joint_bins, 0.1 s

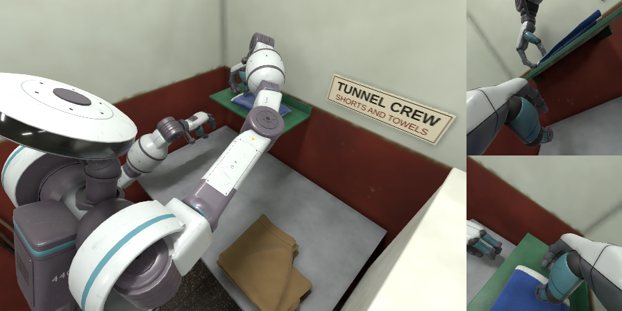R joints 120 -3 -68 38 96 -83 -40, 878 194 397, -2 -10 -100, 14 99 -10, 44, tips 21 26 153, 30 90 155, 6 90 154. L joints 41 30 -11 135 3 -78 32, 693 245 239, 54 5 -84, -84 -8 -54, 38, tips 21 -29 154, 30 -87 155, 6 -87 154. Torso joints 458. Base. Camera 14 -472 952, 58 47 -67, 64 -77 0

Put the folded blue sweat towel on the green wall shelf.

128 128 128 127 132 132 127 95 128 128 128 128 128 128 128 128 128 128 128 128 128 128 128 128 81 128 128 128 128 128 128 128 128 128 128 128 128 128
